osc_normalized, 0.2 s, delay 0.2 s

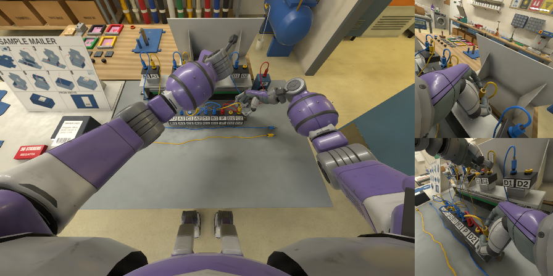R 511 -139 60, -36 60 -72, 88 48 -5, 11, tips 18 28 106, 18 66 108, 7 43 74, -10 40 66. L 690 -38 170, 62 -43 -65, -56 -83 1, 11, tips 18 -28 106, 18 -66 108, 7 -43 74, -10 -40 66. Base. Head 0 63. Camera 119 0 559, 45 0 -89, 0 -100 0

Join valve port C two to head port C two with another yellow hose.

[0.009, 0.004, 0.068, 0.042, -0.014, 0.000, 0.91, 0.000, 0.000, 0.000, 0.000, 0.000, 0.000, 0.000, 0.000, 0.000, 0.000, 0.000, 0.000, 0.004, 0.005, 0.058, 0.028, 0.028, 0.000, 0.92, 0.000, 0.000, 0.000, 0.000, 0.000, 0.000, 0.000, 0.000, 0.000, 0.000, 0.000, 0.000, 0.000, 0.000, 0.000, 0.000, 0.000]
